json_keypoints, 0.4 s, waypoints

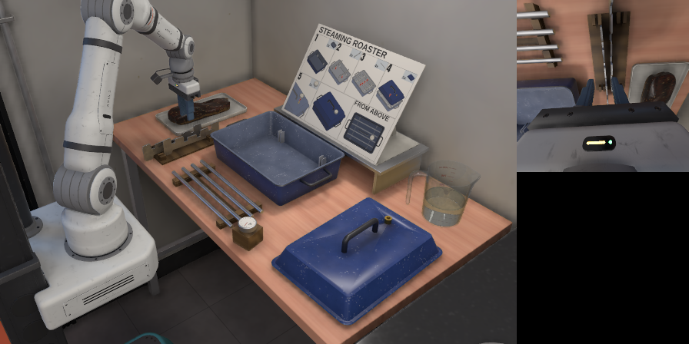R 492 289 991, 0 0 -100, -3 100 0, 32. Base. Camera -194 -1014 1781, 49 66 -57, 80 -60 -2
{"arm": {"points": [492.3, 289.0, 1111.0, 492.9, 263.4, 990.9, 491.3, 315.1, 991.0]}, "base": [0.0, 0.0, 0.000]}

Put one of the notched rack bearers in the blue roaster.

{"arm": {"points": [506.2, 291.4, 1052.0, 506.5, 275.2, 932.0, 505.3, 308.0, 932.1]}}
